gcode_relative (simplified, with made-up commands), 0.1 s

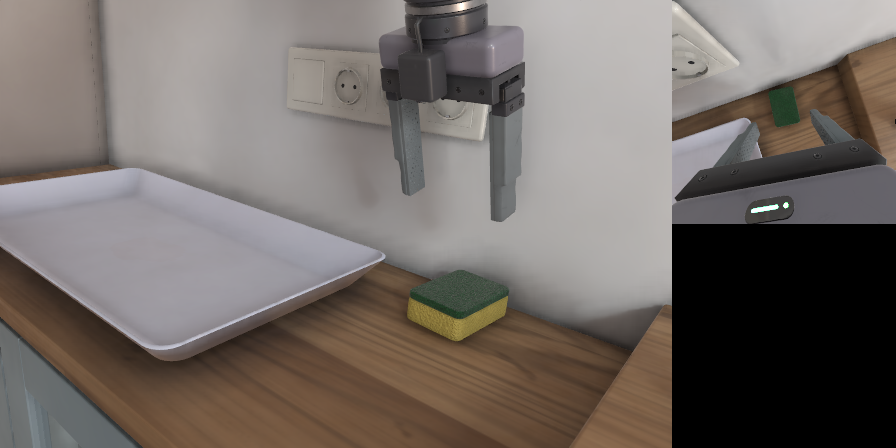R 489 387 140, 23 18 -96, 63 -78 0, 88. Camera 334 -88 262, 9 95 -31, 100 -8 6

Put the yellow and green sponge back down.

M2
